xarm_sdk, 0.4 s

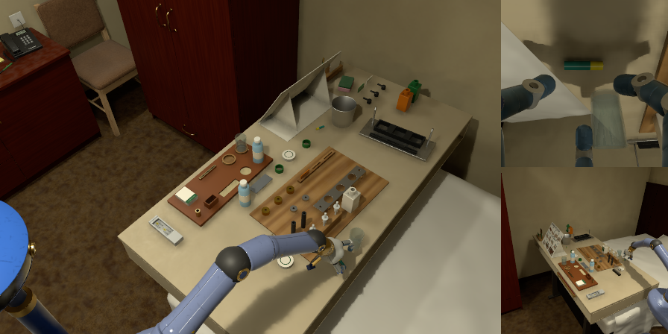R 770 -139 925, 51 -16 -85, 67 69 28, 61, tips 0 -39 146, 33 19 146, -33 19 146. Base. Camera -14 -498 2332, 47 47 -74, 67 -74 -5
arm.set_servo_cartesian([770.1, -138.5, 924.6, 161.9, 27.2, 127.0])
arm.set_gripper_position(364)
arm.move_thumb(0.0, -38.6, 146.2)
arm.move_index(33.5, 19.2, 146.2)
arm.move_middle(-33.3, 18.7, 146.4)
base.move(0.0, 0.0, 0.0)

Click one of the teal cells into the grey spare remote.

arm.set_servo_cartesian([787.2, -144.4, 896.8, 161.6, 27.4, 126.9])
arm.set_gripper_position(255)
arm.move_thumb(0.0, -27.7, 144.9)
arm.move_index(20.9, 12.1, 143.8)
arm.move_middle(-20.3, 11.9, 144.0)
base.move(0.0, -0.1, 0.0)
